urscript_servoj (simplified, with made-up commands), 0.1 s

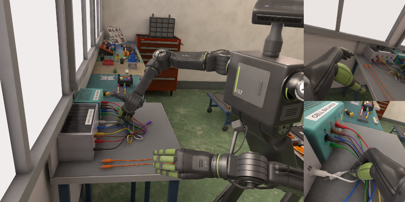R joints 86 50 -118 88 -123 90 -5, 500 -443 16, 36 -20 -91, -48 -88 0, 0, tips 15 40 126, 17 48 125, 6 44 64, -10 41 57, -22 41 52. L joints 32 50 -27 99 102 -42 14, 526 162 191, -2 -85 -53, -96 17 -23, 96, tips 15 12 123, 21 -106 124, 4 -106 125, -13 -107 122, -28 -104 102. Torso joints 455. Base. Camera 872 685 602, -42 -83 -36, -90 42 6
right: servoj([1.5092, 0.8658, -2.0624, 1.5299, -2.1513, 1.5675, -0.0823])
right: rq_move(255)
right: set_thumb([0.015, 0.040, 0.126])
right: set_index([0.017, 0.048, 0.125])
right: set_middle([0.006, 0.044, 0.064])
right: set_ring([-0.010, 0.041, 0.057])
right: set_little([-0.022, 0.041, 0.052])
left: servoj([0.5526, 0.8767, -0.4691, 1.7337, 1.7750, -0.7403, 0.2464])
left: rq_move(0)
left: set_thumb([0.015, 0.012, 0.123])
left: set_index([0.021, -0.106, 0.124])
left: set_middle([0.004, -0.106, 0.125])
left: set_ring([-0.013, -0.107, 0.122])
left: set_little([-0.028, -0.104, 0.102])
set_torso([0.455])
set_base([0.000, 0.000, 0.0000])

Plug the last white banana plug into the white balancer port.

right: servoj([1.4984, 0.8619, -2.0564, 1.5181, -2.1324, 1.5827, -0.0541])
right: set_thumb([0.017, 0.065, 0.116])
right: set_index([0.021, 0.029, 0.116])
right: set_middle([0.006, 0.044, 0.063])
right: set_ring([-0.010, 0.041, 0.056])
right: set_little([-0.021, 0.041, 0.052])
left: servoj([0.5527, 0.8773, -0.4693, 1.7353, 1.7743, -0.7399, 0.2480])
set_base([0.000, 0.000, -0.0002])
